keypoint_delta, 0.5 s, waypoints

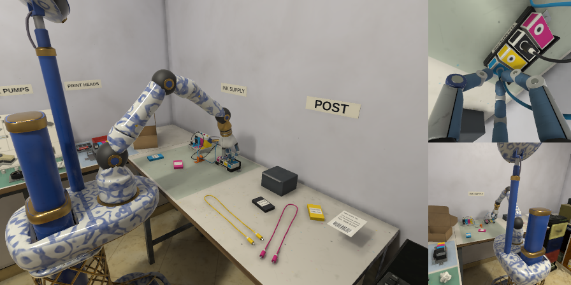R 86 527 1157, 18 96 21, 64 -28 72, 12, tips 0 -21 147, 11 5 145, -7 6 145. Base. Camera 602, 0 36 93, 100 0 0

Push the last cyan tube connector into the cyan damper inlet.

R502512502506497507491505489t500500500i486498494m513494492 B500500500
